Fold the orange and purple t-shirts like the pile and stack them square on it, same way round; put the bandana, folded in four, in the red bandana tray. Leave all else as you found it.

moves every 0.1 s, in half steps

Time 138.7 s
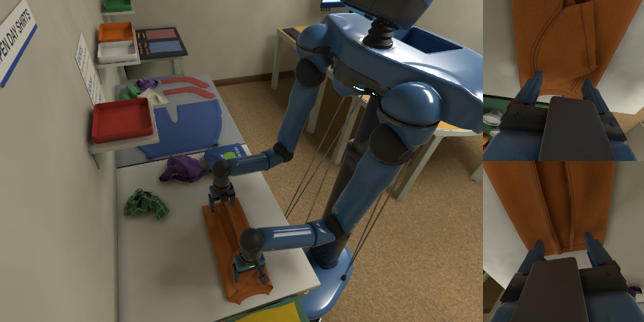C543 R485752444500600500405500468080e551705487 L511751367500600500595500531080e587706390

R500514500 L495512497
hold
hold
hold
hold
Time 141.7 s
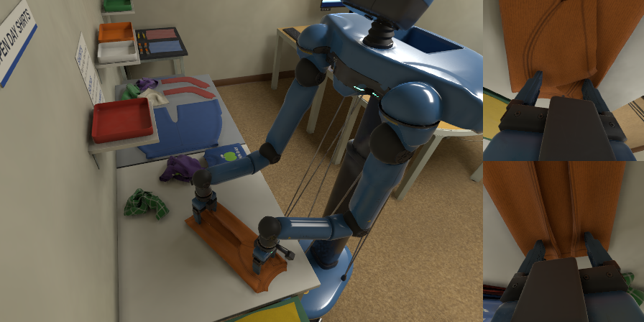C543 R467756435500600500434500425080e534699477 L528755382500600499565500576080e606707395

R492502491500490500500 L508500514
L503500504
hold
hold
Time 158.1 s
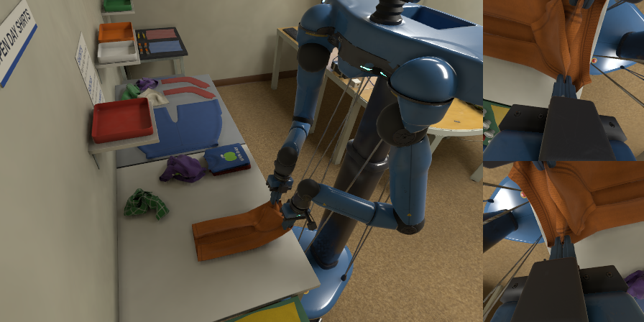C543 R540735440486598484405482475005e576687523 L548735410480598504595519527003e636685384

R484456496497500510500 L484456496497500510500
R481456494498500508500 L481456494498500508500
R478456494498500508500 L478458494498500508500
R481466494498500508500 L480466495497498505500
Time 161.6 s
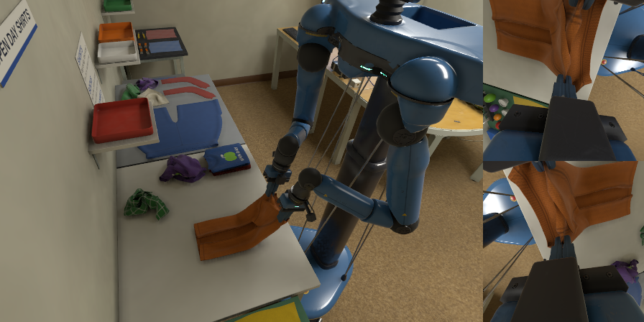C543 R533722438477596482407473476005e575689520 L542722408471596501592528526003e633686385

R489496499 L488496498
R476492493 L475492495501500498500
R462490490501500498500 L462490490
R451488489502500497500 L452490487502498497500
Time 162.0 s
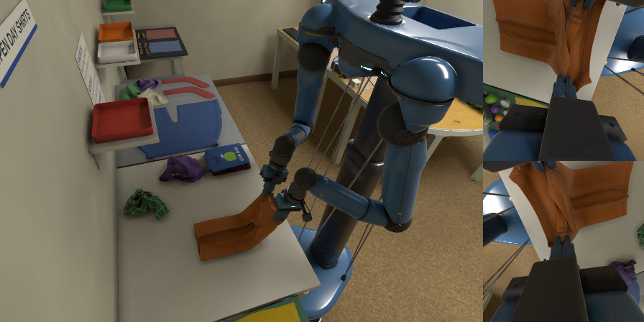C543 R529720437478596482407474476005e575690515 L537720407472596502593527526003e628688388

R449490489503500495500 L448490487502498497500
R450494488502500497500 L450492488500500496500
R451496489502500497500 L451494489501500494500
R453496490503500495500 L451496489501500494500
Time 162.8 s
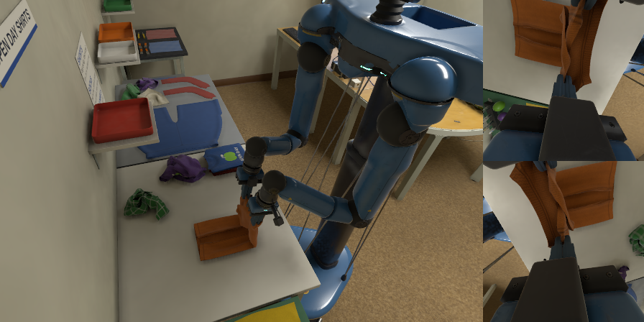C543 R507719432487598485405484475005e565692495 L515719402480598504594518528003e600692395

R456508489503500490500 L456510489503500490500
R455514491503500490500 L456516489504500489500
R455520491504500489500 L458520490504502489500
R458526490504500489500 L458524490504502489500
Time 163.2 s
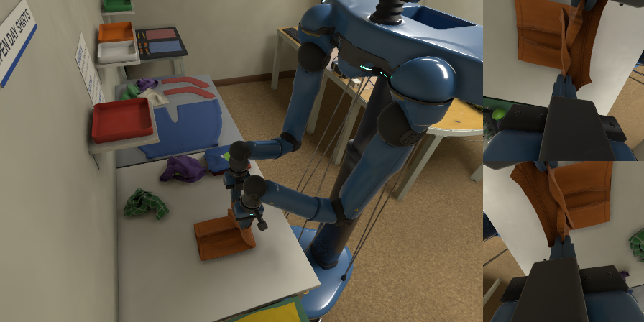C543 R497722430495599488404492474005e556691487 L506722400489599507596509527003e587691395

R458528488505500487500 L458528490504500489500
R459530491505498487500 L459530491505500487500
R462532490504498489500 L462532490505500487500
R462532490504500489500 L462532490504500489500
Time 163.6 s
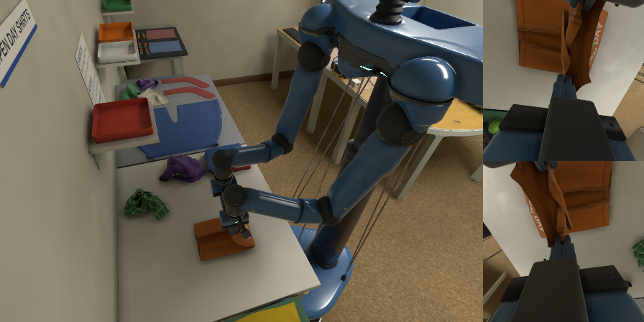C543 R488729427505599491404503473005e546689481 L496729398499599511596498527003e575688394

R464530491504500489500 L465532489503502490500
R466532490503500490500 L466532490503502490500
R470534492503500490500 L468532491504500489500
R470534492503500490500 L470534492503500490500
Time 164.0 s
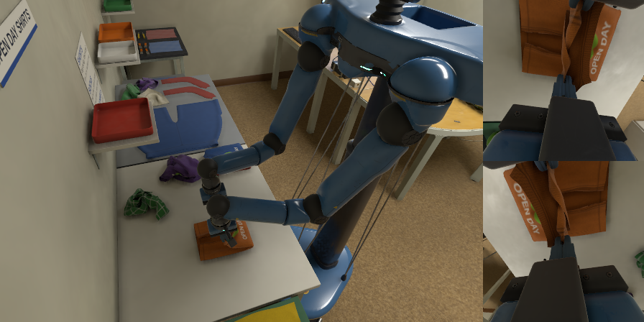C543 R481736426514599494404512473005e537685476 L489736396508599514596489526003e564684392

R470538492503500490500 L470538492503500490500
R471540491503498490500 L473542491503500490500
R473542491503498490500 L473542491503500490500
R474542492503500490500 L474542492502500492500
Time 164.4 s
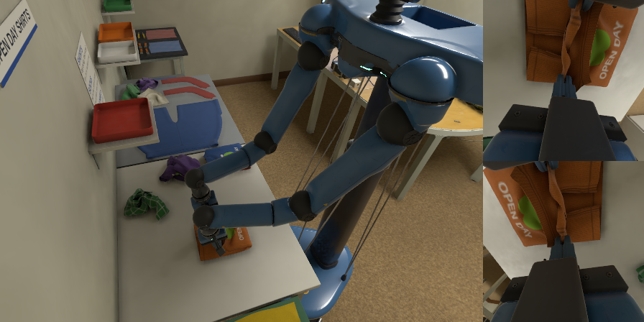C543 R474745424522598497406520473005e527679470 L482746394516597516595480526003e552678391

R480534495502500492500 L481534494501500494500
R488524498 L489524496503502495500
R496512500501500498500 L497512498
L500502500500500500500
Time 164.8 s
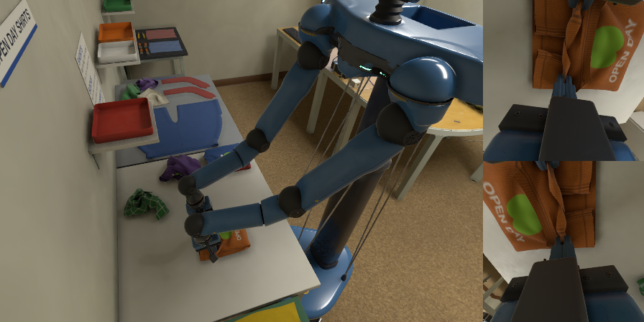C543 R471751423526597498407524473005e520674467 L479751393520596518594476524003e544672389

hold
hold
hold
hold
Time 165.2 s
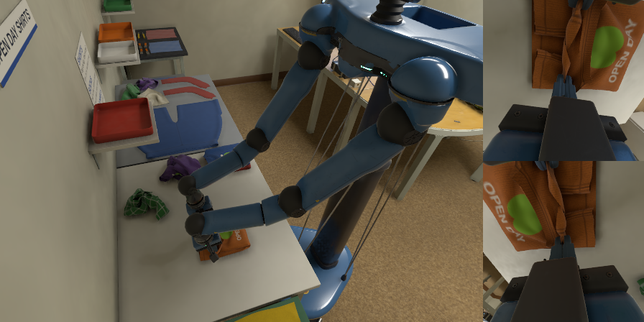C543 R471751423526597498407524473005e520674467 L479751393519597518594477525003e544672389

hold
hold
hold
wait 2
R500500500499500502521 L500498500500500500523
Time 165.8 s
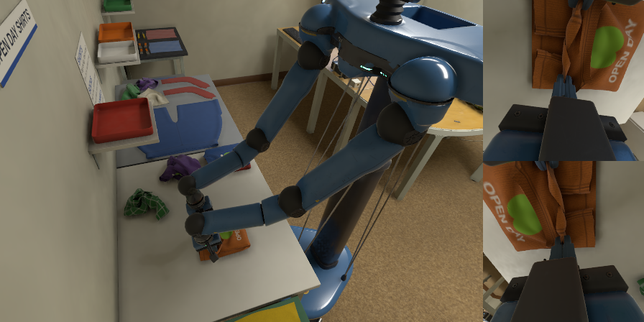C543 R471751423526597498407524473005e520674467 L479751393519596518594477525003e544672389

R498498499 L500498500499500502500
R498494499498500503500 L498494499497500505500
R498490499498500508500 L500488500496500507500
R501486498497500510500 L500484500496500507500
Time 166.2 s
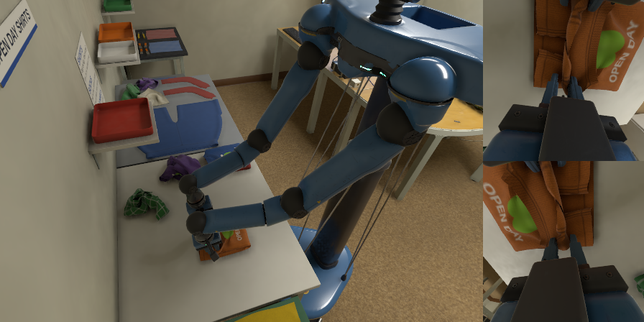C543 R470750423522597497406521473026e523676468 L479750393516597516595480525026e547674390

R503482499498500508500 L502482501498500508500
R506476501498500508500 L504476500498500508500
R508470502497500510500 L508470502497500510500
R512472502497500510500 L511472504496498511500
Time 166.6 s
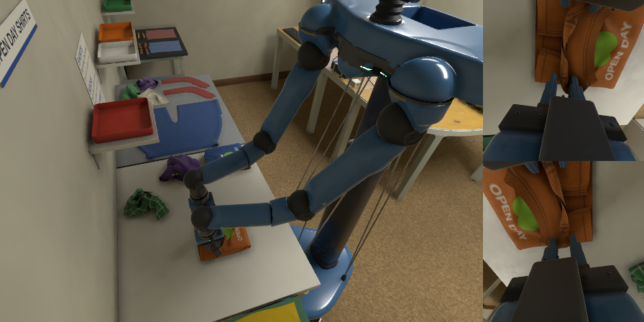C543 R471745423516599494405514473026e528680471 L480745393509599514596487526026e554678391

R520480502497502510500 L518480508497498510500
R533486503496502511500 L530486512496500511500
R543490506496500511500 L540490515496500511500
R542494507497500510500 L540494515497500510500
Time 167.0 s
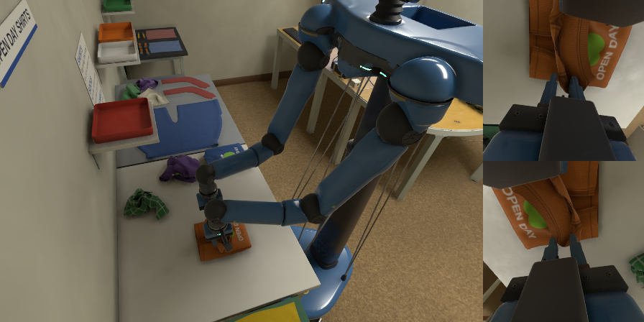C543 R478741423507599492404505473026e538685476 L486741395501599511596496527026e565685393

R534496505498500508500 L532496513498500508500
R518500501498500503500 L517500507
R504502500
R500502500500500500500
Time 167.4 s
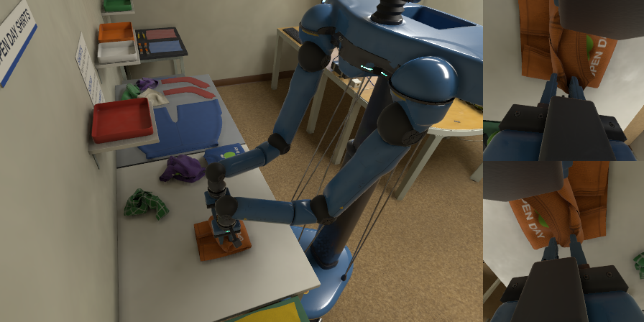C543 R483741424503599490404501473026e543687479 L490741397497599510596500527026e572687394

hold
hold
hold
R500498500
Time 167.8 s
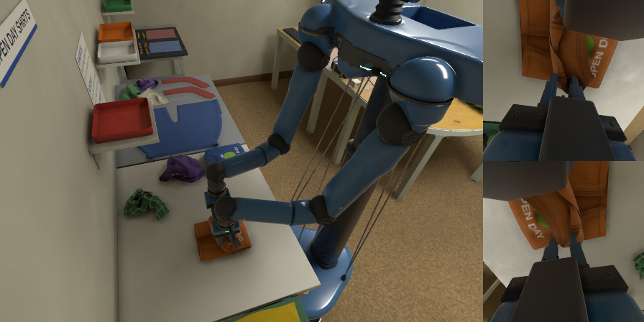C543 R483741424503599490404500473026e544687479 L490741397497599510596500527026e571687394

L502498501
hold
hold
R500498500
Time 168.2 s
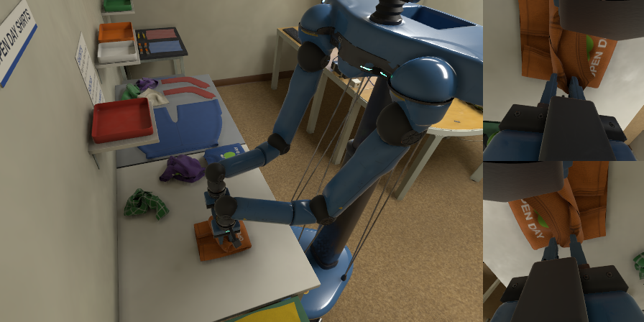C543 R482741424503599490404501473026e543687479 L490741397497599510596500527026e572687394

hold
hold
hold
hold
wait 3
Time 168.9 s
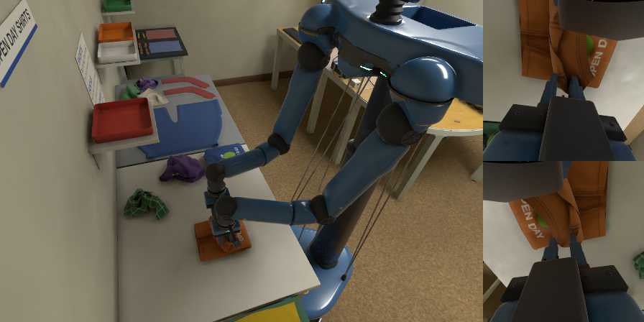C543 R482741424503599490404501473026e543687479 L490741397497599510596500527026e572687394

R518502505498500503500
R538504510497500505500 L500500500499500502500
R552510513497500510500
R555516513495500513500
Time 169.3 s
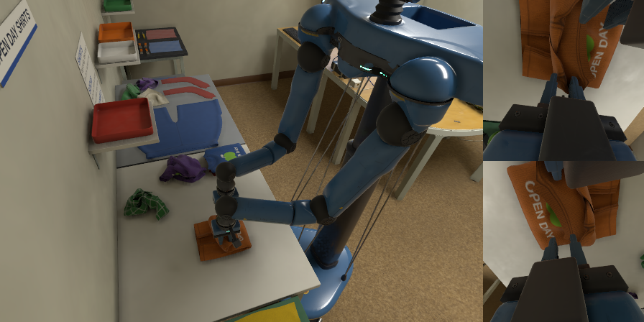C543 R491743426498599488404495473026e551690484 L490741397497599510596501527026e572687394

R543524508495502513500
R528532504496502511500 L498500499
R515540502496500511500
R507542499497500510500 L497500498
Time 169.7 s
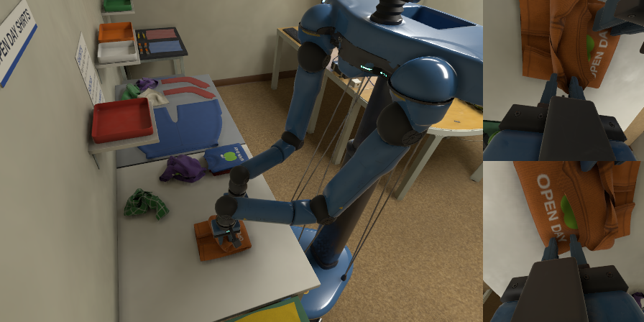C543 R497750427489598485405485474026e560692491 L490741397497599510596501527026e572687394

R497528498 L495500497
R484510496499500502500 L493498496
R468500491 L491498495
R457498487 L487500495
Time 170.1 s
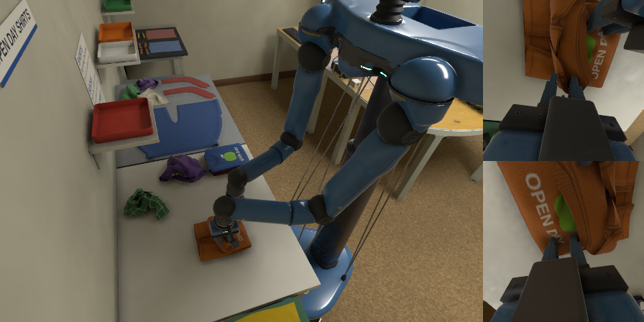C543 R492752425487598485405483475026e559691490 L488741396497599510596501527026e570686393

R455500486 L483502493
R457500487 L482502492
R460498489501500498500 L480502491
R462496490 L478502490
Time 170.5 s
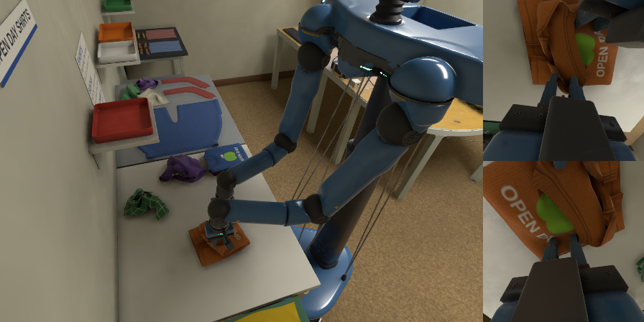C543 R482752423488598485405485474026e551690484 L484741394497599510596501527026e566685393

R464496491502500497500 L476506489
R464496491500500496500 L474508490
R464496491501500494500 L472510489
R464496491503500495500 L472510489
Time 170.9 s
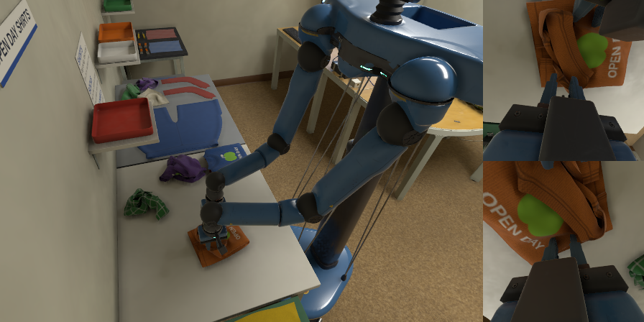C543 R474752421492599486404489474026e543687479 L478743392497599510596501527026e560682392

R462496490502500497500 L472510489
R464498491500500496500 L474512490
R464498491501500494500 L475512491499500502500
R462498490503500495500 L475514491498500503500
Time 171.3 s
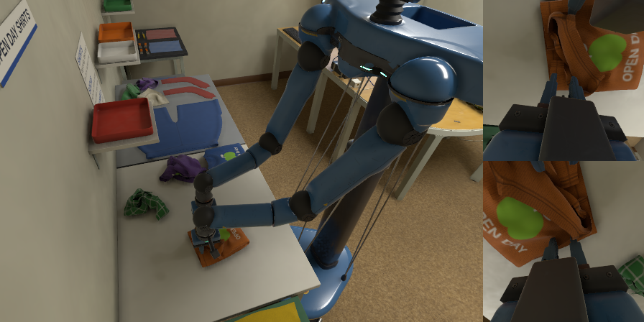C543 R466751419496599487404493474026e534683473 L472746390496599509596501527026e554679391

R462500490503500495500 L476518489498500503500
R465500492503498495500 L475518491498500503500
R472498493 L481516494498498503500
R480498495499500497500 L487510495
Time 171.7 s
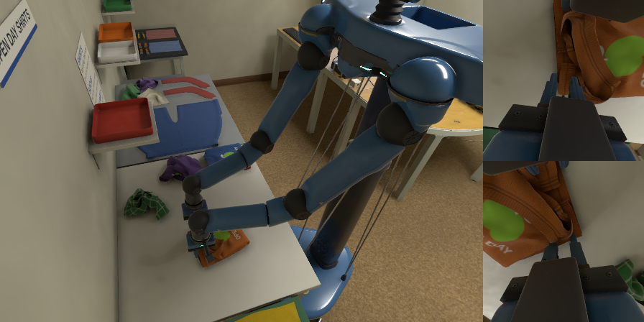C543 R459752417499599489404496473026e525677468 L467750388494599508596504527026e549675390

hold
R498498499
hold
hold
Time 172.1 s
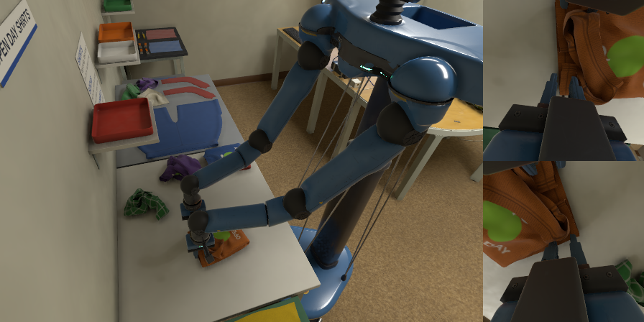C543 R458751417500599488404497473026e523676467 L467750388494599508596504527026e548675390

hold
hold
L497500501
R500502500
hold
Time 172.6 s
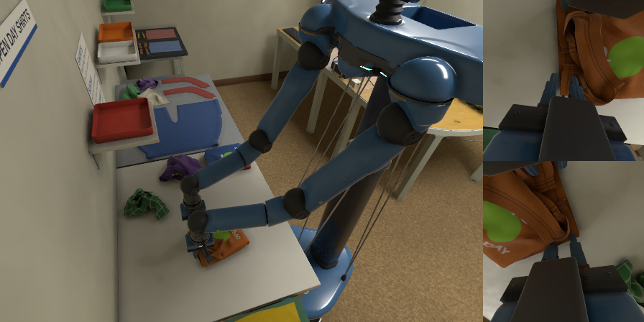C543 R458752417500599488404497473026e523676467 L466750388494599508596504527026e548675390

hold
hold
R500488500501500498500 L501492498502500501500
R501476503501498498500 L502482497503500499500
R500466504501496498500 L502470497504498497500
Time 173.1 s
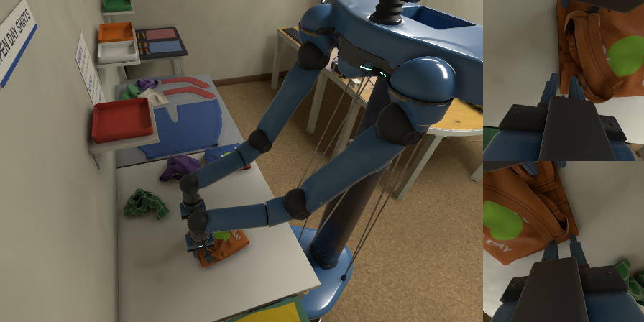C543 R458749417501599489404498473026e523676467 L467749387494599509596504527026e549675390

R500460504500496496500 L503464499504496497500
R500458504500494496500 L504464500504496497500
R502462505501494498500 L505466498502496497500
R503468506501494498500 L511470501502494497500
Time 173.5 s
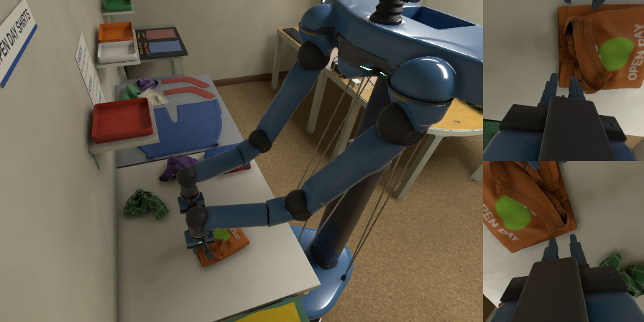C543 R458741418503599489405500469026e523676468 L467741387495599511595501530026e549675389

R507472508498494499500 L519474506504494497500
R513474510498494499500 L536476513503494499500
R521476512500494500500 L552476522501494498500
R527478513500494500500 L570478530501494498500
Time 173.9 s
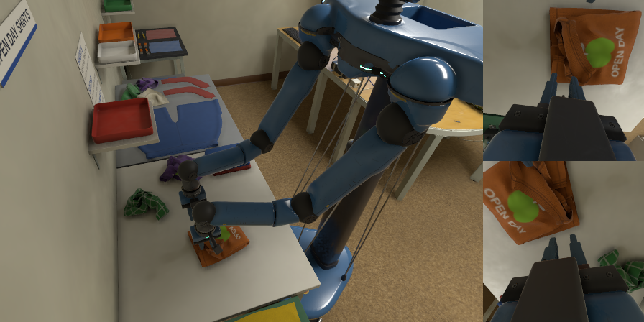C543 R461735420504599489406500465026e525678470 L475736390496599513594499535026e557680390

R532480513497492501500 L578482533502492501500
R526486510497494501500 L570488530502494501500
R520492509498496499500 L552492522501496498500
L528496511501498498500
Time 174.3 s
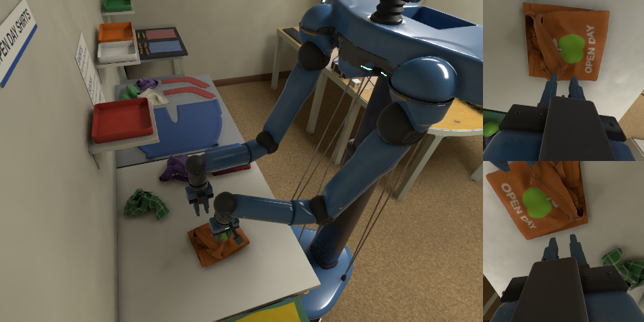C543 R467732423504599487408499461026e530682473 L489732396495599513592500539026e571687393

hold
hold
R500500500
R502498501499498502506 L501500503500500500506
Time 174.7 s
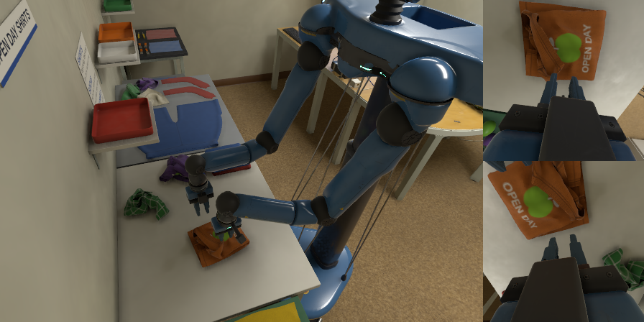C543 R466732423505599487408500460026e531682473 L490732396495599513592499539026e572687393

R504498497495494504500 L500498509496494503500
R505500496490490506500 L498500515493488508500
R506502494484484507500 L494502522490480513500
R508502491481478510500 L492502526487476515500
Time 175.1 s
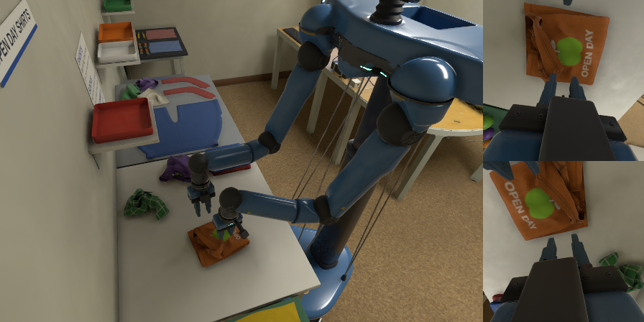C543 R467732422502598481412493454032e533683476 L490733399489599508588506547032e575688395

R508504491480476512500 L495504525486474517500
R506504490481478513500 L494508522487474518500
R507506488482478511500 L496510519488474516500
R507508488482478511500 L497510514490476517500
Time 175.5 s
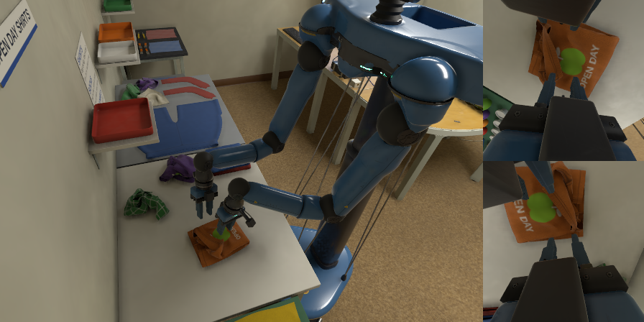C543 R469733419498594467422478441032e538686480 L488734404476597495575522562032e581690397

R504510489484478512500 L497512510490476517500
R503512490484478512500 L498514508490476517500
R503512490485478510500 L499516506490476517500
R504514489487480511500 L499518502490476517500
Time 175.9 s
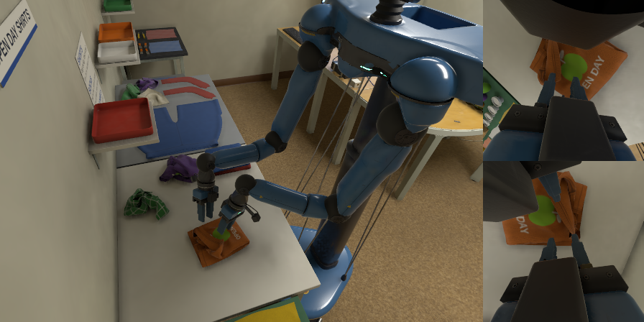C543 R470736417497590456436464432032e541687482 L488737406465592482559536573032e586691398

R502524488486478513500 L497524496489476519500
R498532487487478515500 L496532491489476519500
R492530486490484513500 L493530487494482515500
R490526485493492508500 L491526483497490510500
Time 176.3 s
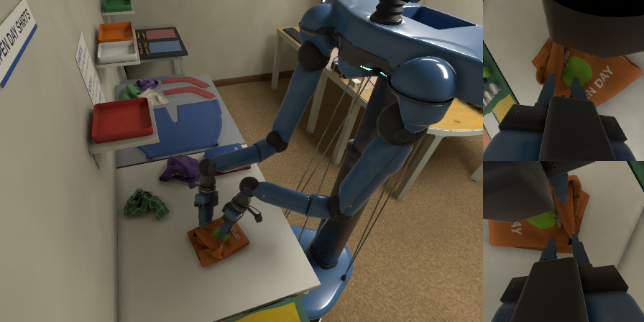C543 R469742414495585447451452427032e542688483 L487743405458585470540548578032e588691399

R489518482 L490520481
R490512481 L490512481
R491506483 L491506483500500500500
R493502487 L493502487
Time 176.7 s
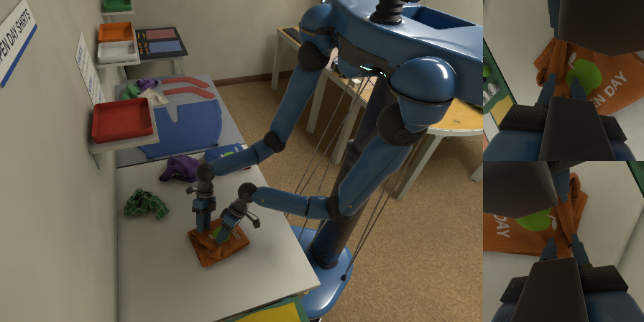C543 R467745410495584446452451428032e539687481 L485747400457584468538549578032e587691398

hold
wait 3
R500500500
hold
hold
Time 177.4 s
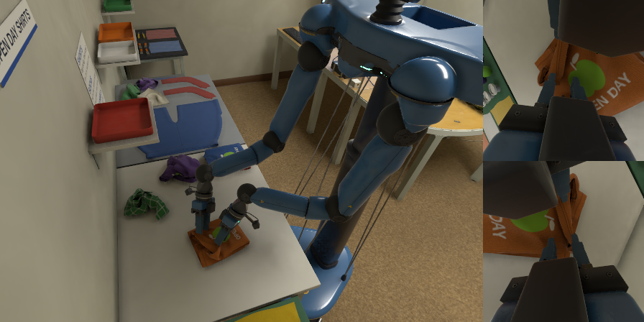C543 R466745410495584446452451428032e538686481 L484747400457584468538549578032e587691398

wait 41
R500500500500498500512 L500500500500498500512
R499498497495498504500 L499496497494498503500
R498494495490500506500 L497492498489498508500
R499494493482500508500 L495492497482496511500
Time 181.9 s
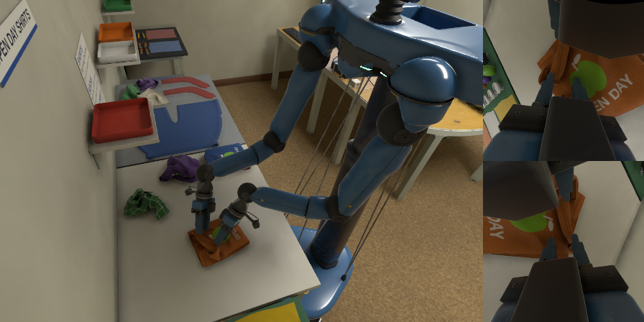C543 R466745409493582443454447429039e539687481 L484746399455582464536553577044e587691399

R499494490478500511500 L494490494480494512500
R497496489479500509500 L492490493481494513500
R497496489482498508500 L492492493484494512500
R495498488488498505500 L493496492489496508500
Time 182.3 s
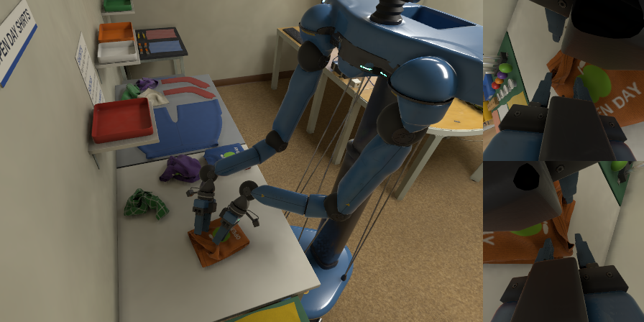C543 R466744407489572431458434438044e542688484 L482744398450572452527566570044e586691400

R495500488494500503500 L493500492494498503500
R495502488 L494502490
R495506488 L492504489
R495510488 L493510487
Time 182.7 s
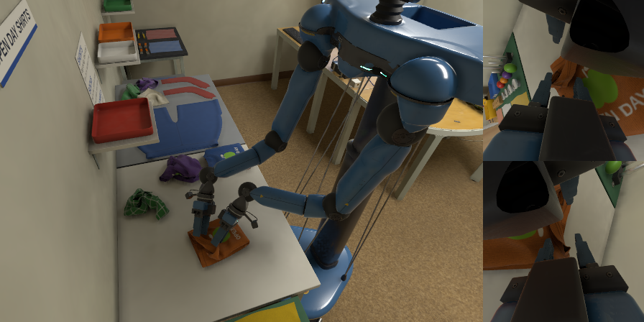C543 R464744404487570429459431440044e541687483 L481745396449569449525569568044e585690400

R495512488 L495514488
R496512491 L496512491
R497508494 L497510494
L500504496
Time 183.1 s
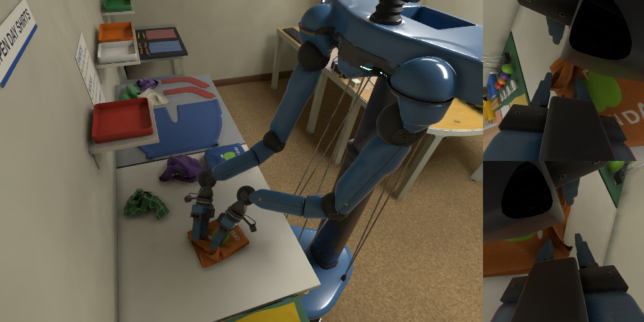C543 R464747402488570429459431440044e539686481 L480747394449569449525569568044e584690400

R500500500 L501500498
hold
hold
hold
hold
R500500500
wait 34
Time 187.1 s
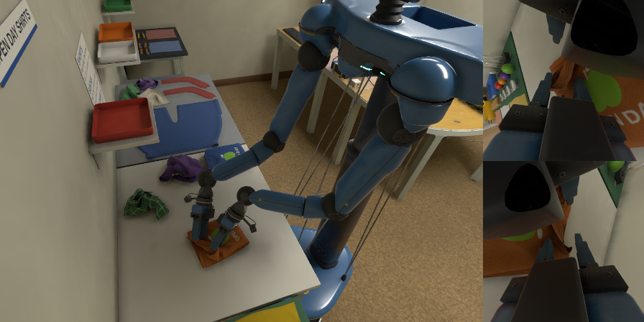C543 R463747402487570429459431440044e539686481 L480747394449569449525569568044e584690400

R500504500 L500500500500500500490
R500508500 L500500500500500500490
R500504500498500499500 L500500500500500500490
hold
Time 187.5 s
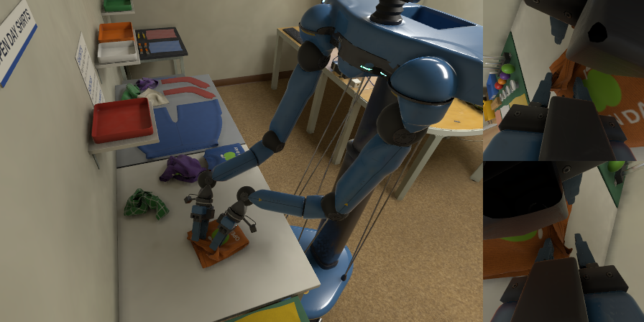C543 R463748402488569429459431440044e538686481 L480747394449570449525569568036e584690400

R500500500
L500500500500500500490
L500500500500500500490
L500500500500500500490
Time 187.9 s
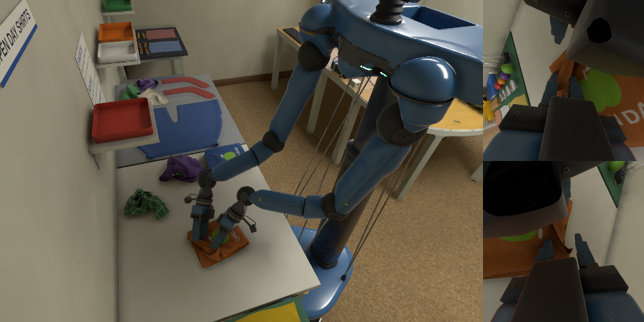C543 R463748402488569429459431440044e538686481 L480748394449570449525568568024e584690400

L500498500500500500490
L500498500500500500490
L500500500500500500490
L500500500500500500493
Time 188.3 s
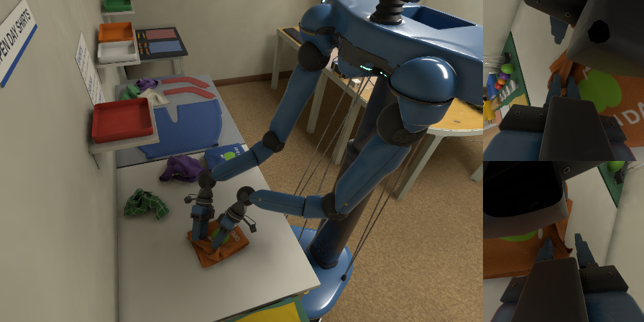C543 R463748402488569429459431440044e538686481 L480748394449570449525568568014e584690400

L500500500500500500493
L500500500500500500493
L500500500500500500495
hold
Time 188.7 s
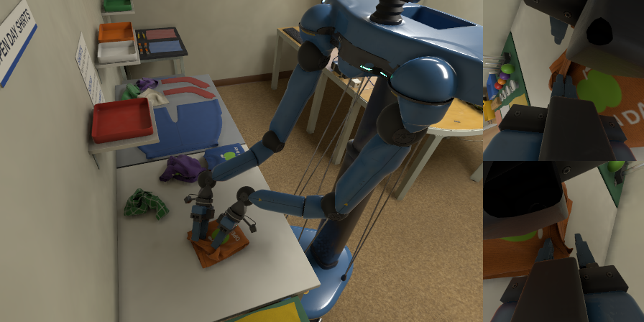C543 R463748402488569429459431440044e538686481 L480748394449570449525568568003e584690400

hold
hold
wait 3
L501492498504504497500
L500486496509508496500
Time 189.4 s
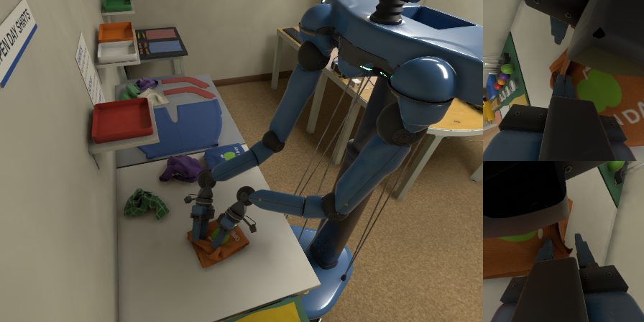C543 R463748402488569429459431440044e538686481 L480747394449570450527568569003e585690400

L498480495514510492500
L497474494518514489500
L495474493519516487500
L493480492517516487500
